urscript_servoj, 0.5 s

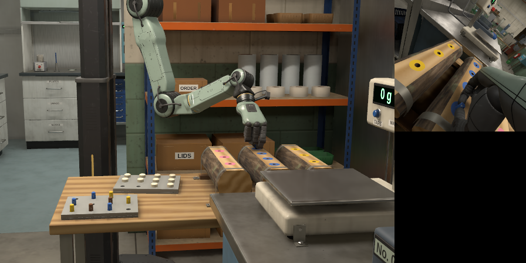R joints 32 11 105 -26 -89 40, 497 -345 914, -1 0 -100, 22 -98 0, 0, tips 22 41 128, 25 67 131, 8 53 78, -13 50 69. Torso joints 705. Base. Camera 294 -2102 1302, 0 98 -18, 100 0 1
servoj([0.5507, 0.1913, 1.8362, -0.4505, -1.5514, 0.6970])
rq_move(254)
set_thumb([0.022, 0.041, 0.128])
set_index([0.025, 0.067, 0.131])
set_middle([0.008, 0.053, 0.078])
set_ring([-0.013, 0.050, 0.069])
set_torso([0.705])
set_base([0.000, 0.000, 0.0000])

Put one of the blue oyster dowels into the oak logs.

servoj([0.5508, 0.1896, 1.8318, -0.4506, -1.5458, 0.6996])
set_thumb([0.023, 0.043, 0.127])
set_index([0.026, 0.064, 0.129])
set_base([0.000, 0.000, 0.0001])
